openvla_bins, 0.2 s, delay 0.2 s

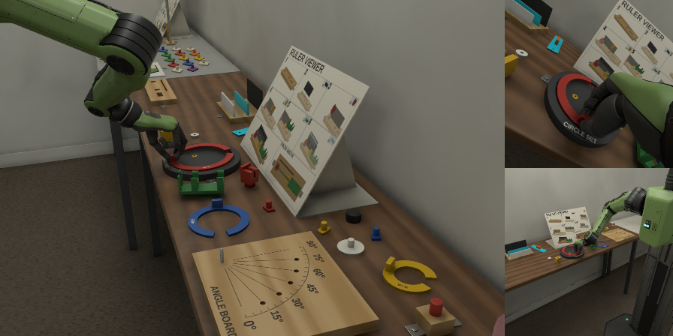R -201 -34 1303, 23 85 47, 93 -34 16, 5, tips 16 36 124, 23 57 125, 7 56 125, -9 36 64. Base. Camera 548, -2 -91 -42

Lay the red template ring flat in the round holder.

128 128 128 128 128 128 0 128 128 128 128 128 128 128 128 128 128 126 129 128 128 128
